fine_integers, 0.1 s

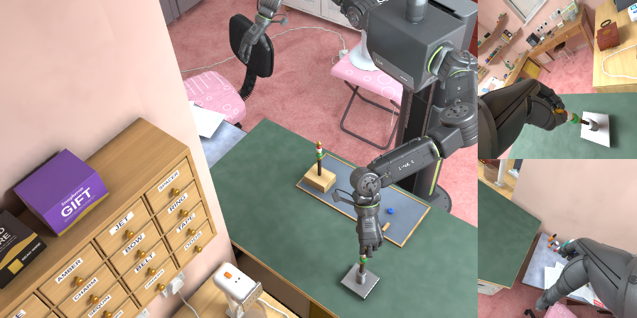R 456 -350 316, 0 0 -100, 100 0 0, 81, tips 13 -10 103, 18 89 104, 3 90 105, -11 90 102, -24 88 86. L 648 441 212, -1 0 -100, -53 -84 0, 7, tips 14 -30 104, 19 -48 104, 4 -50 105, -8 -34 53, -17 -33 48. Base. Camera 1162 920 1433, -26 -60 -76, -83 53 -14
45641,-35014,31587,-22178,-22203,8,8060,1255,-1035,10329,1775,8898,10427,331,8962,10528,-1054,8990,10218,-2367,8784,8576,64766,44082,21249,-30163,8746,157,666,1417,-2966,10364,1904,-4763,10412,434,-5021,10497,-794,-3375,5274,-1738,-3288,4827,0,0,0

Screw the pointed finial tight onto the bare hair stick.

45579,-34957,31630,-22184,-22202,17,8060,1252,-1034,10329,1776,8898,10428,330,8961,10529,-1056,8989,10218,-2368,8783,8577,64740,44057,21305,-27045,16040,14,0,1361,-4335,9878,1823,-4298,10236,455,-4197,10139,-794,-3374,5078,-1698,-3289,4682,-9,1,1
